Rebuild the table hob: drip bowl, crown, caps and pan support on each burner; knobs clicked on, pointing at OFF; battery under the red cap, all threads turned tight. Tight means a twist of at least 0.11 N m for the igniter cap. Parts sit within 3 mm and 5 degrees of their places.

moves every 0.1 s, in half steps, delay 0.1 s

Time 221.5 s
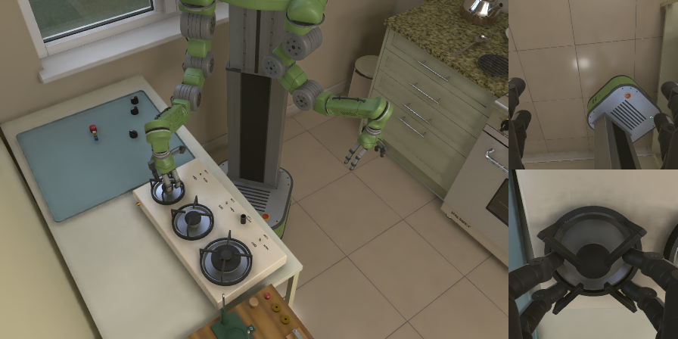C548 R427828524500600500560500420061t518462646i518539646m482539646r482462646e443789596 L617833561500600500411500454126t518574647i518426647m482426647r482574647e560793608

Ri500501500m500501500
Rt500501500
R500496502
R500486502
R500476502e500478498
R500468502
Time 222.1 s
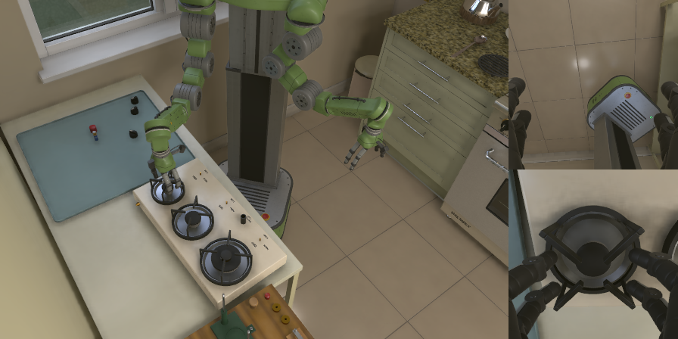C548 R427826524500600500560500420068t518458646i518542646m482542646r482457646e443788596 L617833561500600500411500454126t518574647i518426647m482426647r482574647e560793608

R500464502
R499478504
hold
hold
hold
R477488528t500506500i500494500m500494500r500506500
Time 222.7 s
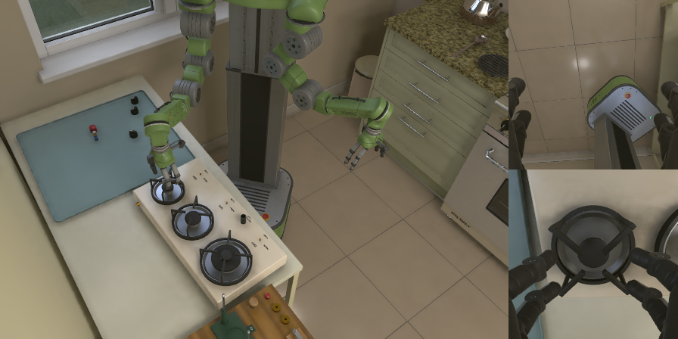C548 R427821524500600500560500420068t518458646i518542646m482542646r482457646e443783596 L617833561500600500411500454126t518574647i518426647m482426647r482574647e560792608

R453480556500498500500t500511500i500489500m500489500r500512500
R437484578500496500500t500512500i500488500m500488500r500512500
R431494585500496500500t500512500i500488500m500488500r500512500
R429500587500496500500t500512500i500488500m500488500r500511500
R427504586502496500500t500510500i500488500m500488500r500511500
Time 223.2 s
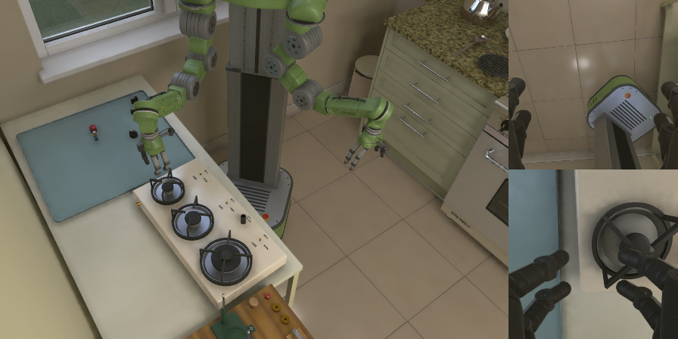C548 R415818538500600499562499422043t518471647i518530646m482530647r482469646e440782607 L617833561500600500411500454126t518574647i518426647m482426647r482574647e560792608

R428510584502494500500t500505500i500495500m500495500r500504500
R430516585t500503500i500496500m500496500r500504500
R431520585502496500500t500503499i500496499m500496499r500504499
R429522587502494500500t500509497i500487496m500487496r500512496
R429522585502494500500t501500500i500499500m500499500r500500501
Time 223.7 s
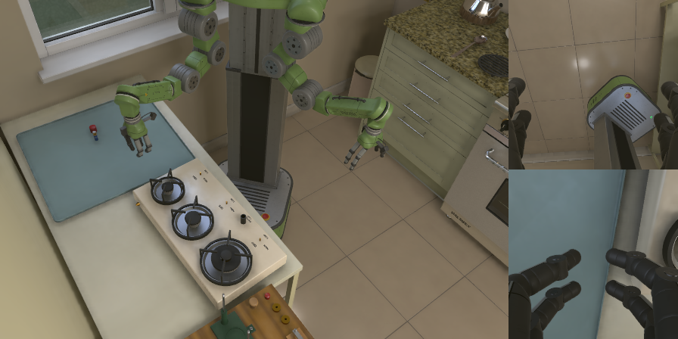C548 R396822560501600499565499424022t518481646i518520646m482520646r482479646e438784620 L617833561500600500411500454126t518574647i518426647m482426647r482574647e560792608

R431524585502496502500t500497501r500499501
R435524586500496502500r500496502
R439522588500494500500
R446522594502494500500
R456522598502494502500
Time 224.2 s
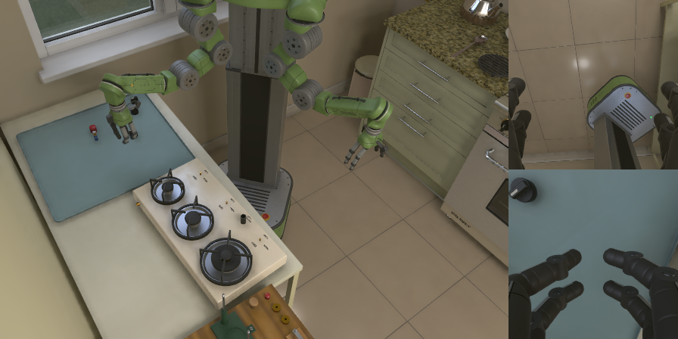C548 R378828583501600499569499428021t518481646i518518646m482518646r482482646e436787629 L617833561500600500411500454126t518574647i518426647m482426647r482574647e560792608

R465522601502496502500
R471522602502496500500
R478522606502496500500
R484522607502494500500
R495522607
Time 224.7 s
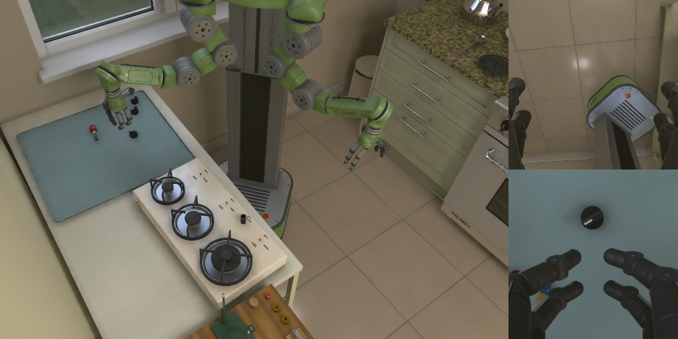C548 R369834610501600499572499431021t518481646i518518646m482518646r482481646e439789636 L617833561500600500411500454126t518574647i518426647m482426647r482574647e560792608

R501522606502496502500e521516518
R505520607502496502500e521516516
R505520607502496500500
R505516596502496500500
R504516578
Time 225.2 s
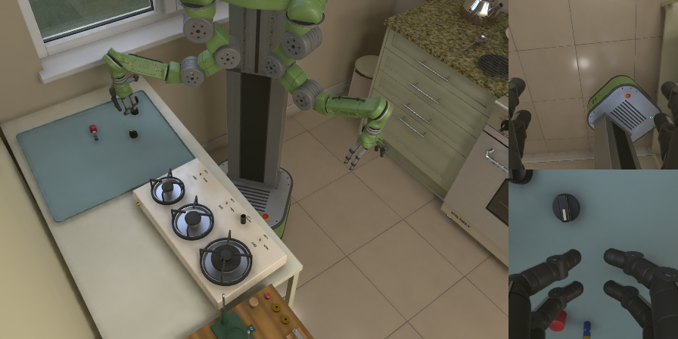C548 R369840638500600499575500434021t518481646i518518646m482518646r482481646e444792641 L617833561500600500411500454126t518574647i518426647m482426647r482574647e560793608

R502508545
hold
hold
R500500500
R500504500
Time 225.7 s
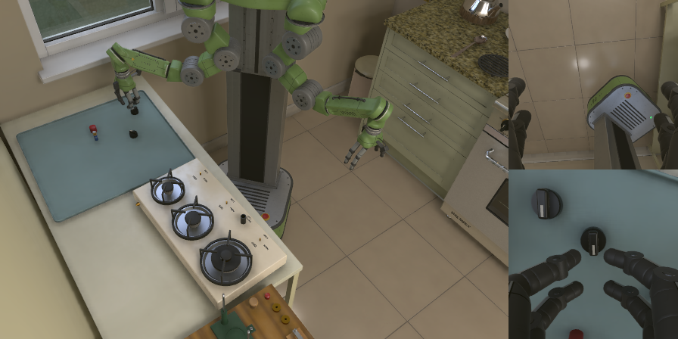C548 R369842649500600500576500435021t518481646i518518646m482518646r482481646e445793642 L617833561500600500411500454126t518574647i518426647m482426647r482574647e560793608

R500524500
R500544500500498500500
R500546500
R500538500
R500522500
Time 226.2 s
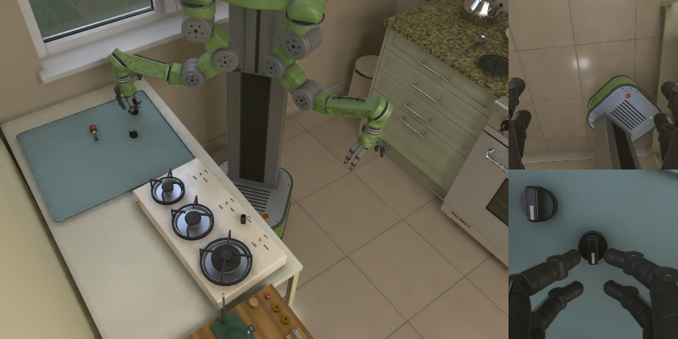C548 R369849649500600500577500436021t518481646i518518646m482518646r482481646e445796642 L617833561500600500411500454126t518574647i518426647m482426647r482574647e560793608

hold
hold
R502498502
Rt500502500i500498500m500498500r500502500
Rt500504500i500496500m500496500r500504500
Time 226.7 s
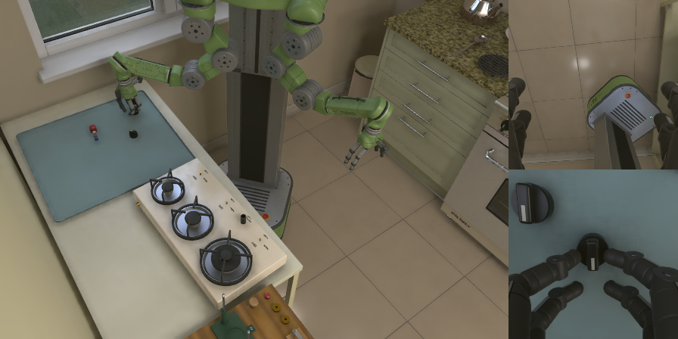C548 R370852649500600500577500436021t518481646i518518646m482518646r482481646e446797642 L617833561500600500411500454126t518574647i518426647m482426647r482574647e560793608

Rt500504500m500496500r500504500
Rt500504500i500496500m500496500r500504500
Rt500504500i500496500m500496500r500504500
Rt500504500i500496500m500496500r500504500
Rt500504500i500496500m500496500r500505500
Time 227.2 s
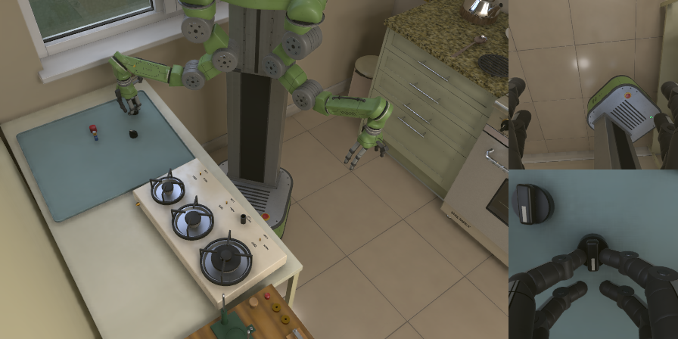C548 R370852649500600500576500436011t518487646i518513646m482513646r482486646e446797642 L617833561500600500411500454126t518574647i518426647m482426647r482574647e560793608

Rt500499500i500501500m500495500r500505500
Rr500505500
Rm500495500r500505500
Rt500503499i500496499m500498499r500502499
Rt500508497i500488496m500491496r500509496
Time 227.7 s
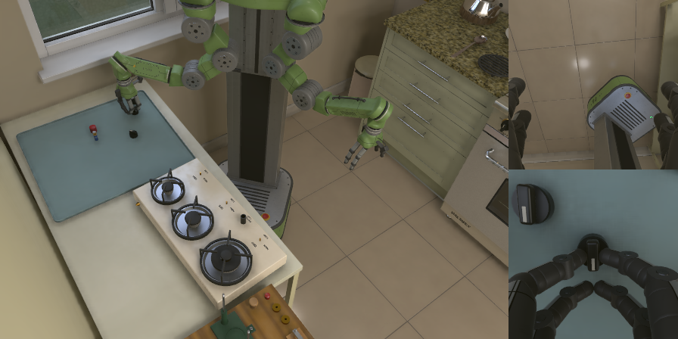C548 R370852649500600500576500436011t518487647i518514647m482507647r482493647e446797642 L617833561500600500411500454126t518574647i518426647m482426647r482574647e560793608

Rt500513494i500481492m500484491r500516491
Rt500514494i500480491m500482491r500518491
Rm500483491r500517491
hold
hold
hold
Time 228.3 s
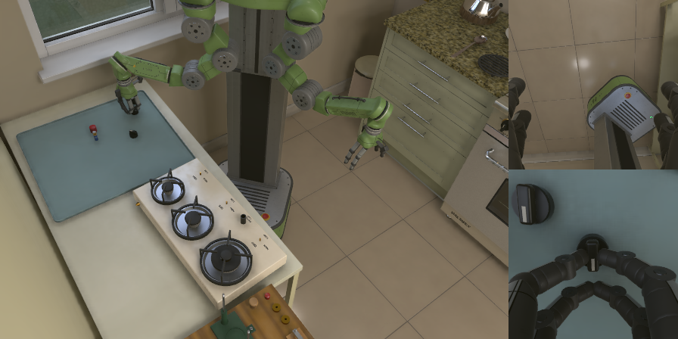C548 R370852649500600500576500436006t518489646i518511646m482505645r482495645e446797642 L617833561500600500411500454126t518574647i518426647m482426647r482574647e560793608

R500500500
hold
R500500500
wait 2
R500480500
R499460494
R498450467
R497452438500502500500
R496462414
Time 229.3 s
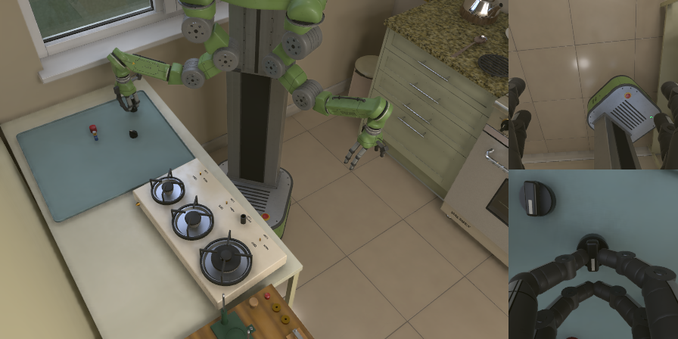C548 R369845646500600500576500436006t518489646i518511646m482505645r482495645e445795642 L617833561500600500411500454126t518574647i518426647m482426647r482574647e560793608

R494472399500504500500
R495478393498504498500
R497478394498504500500
R503476395498504500500
R511474394498504500500
